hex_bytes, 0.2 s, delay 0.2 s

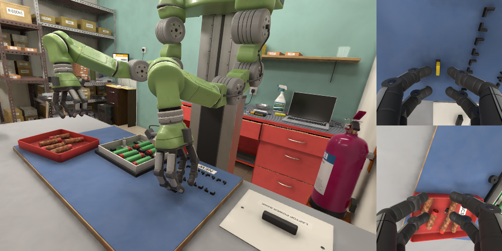R -426 202 714, 18 97 -13, 96 -21 -20, 32, tips 19 -24 146, 18 24 147, -18 24 146, -18 -24 146. L 3 268 411, 21 97 -15, 59 0 81, 22, tips 18 19 147, 18 -19 147, -18 -19 147, -18 19 146. Base. Camera 314, 2 28 96, 100 -9 0

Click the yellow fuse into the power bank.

800800800800800800BF68008008008008008008008008008008008008017FD808800800800D2C800800800800800800800800800800800800800800800
